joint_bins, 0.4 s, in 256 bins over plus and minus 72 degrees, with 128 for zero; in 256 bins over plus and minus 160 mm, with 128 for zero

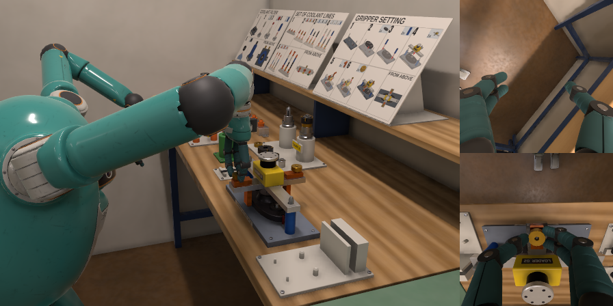R joints 129 62 -88 103 -67 86 155, 473 -120 1020, 0 0 -100, -3 100 0, 20, tips 0 -20 145, 12 18 146, -12 17 146. L joints 84 125 -92 131 -111 56 77, 325 533 856, 18 30 -94, 74 58 33, 94, tips 0 56 146, 12 -54 147, -12 -55 147. Torso joints 421. Base. Camera 178 -997 1417, 28 89 -35, 95 -30 -1

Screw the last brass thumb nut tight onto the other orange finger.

120 127 139 127 124 135 49 58 128 124 128 128 132 128 128 131 128 128 128 128 128 128 128 128 190 128 128 128 128 128 128 128 128 128 128 128 128 128
